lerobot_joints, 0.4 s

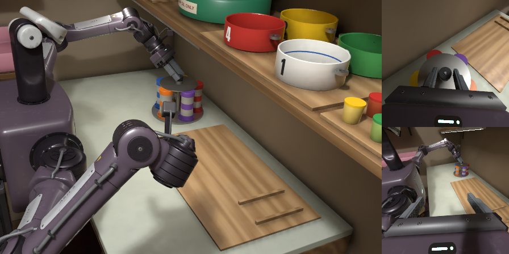R joints 88 118 -41 116 -79 87 -124, 253 -320 328, 21 91 -36, 98 -22 0, 110. L joints 127 65 -117 80 -56 34 -106, 625 344 160, 49 -50 -71, -71 -70 0, 39. Torso joints 528. Base. Camera -54 -1059 827, 41 77 -50, 90 -44 5
{"right_j1.pos": 88.0, "right_j2.pos": 118.3, "right_j3.pos": -40.6, "right_j4.pos": 115.6, "right_j5.pos": -78.7, "right_j6.pos": 87.1, "right_j7.pos": -123.8, "right_grip.pos": 100, "left_j1.pos": 127.3, "left_j2.pos": 65.0, "left_j3.pos": -116.8, "left_j4.pos": 80.4, "left_j5.pos": -56.2, "left_j6.pos": 33.8, "left_j7.pos": -106.1, "left_grip.pos": 35, "t1.pos": 528.5, "forward.pos": 0.0, "left.pos": 0.0, "turn_left.pos": 0.0}

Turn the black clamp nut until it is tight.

{"right_j1.pos": 88.0, "right_j2.pos": 118.1, "right_j3.pos": -40.6, "right_j4.pos": 115.5, "right_j5.pos": -78.7, "right_j6.pos": 86.9, "right_j7.pos": -123.7, "right_grip.pos": 100, "left_j1.pos": 130.0, "left_j2.pos": 65.9, "left_j3.pos": -114.2, "left_j4.pos": 101.1, "left_j5.pos": -61.4, "left_j6.pos": -6.6, "left_j7.pos": -57.1, "left_grip.pos": 35, "t1.pos": 528.3, "forward.pos": 0.0, "left.pos": 0.0, "turn_left.pos": 0.0}
